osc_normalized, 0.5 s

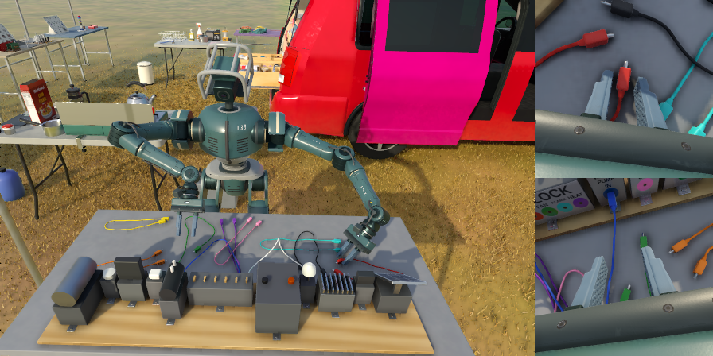R 540 -107 123, 65 -2 -76, -3 -100 1, 42. L 539 465 16, 28 -58 -77, -90 -44 0, 27. Base. Camera 1413 177 894, -85 0 -52, -1 100 2

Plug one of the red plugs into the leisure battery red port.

[0.000, 0.000, 0.000, 0.000, 0.000, 0.000, 0.24, -0.001, 0.000, -0.005, 0.007, 0.007, 0.014, 1.00, 0.000, 0.000, 0.000]
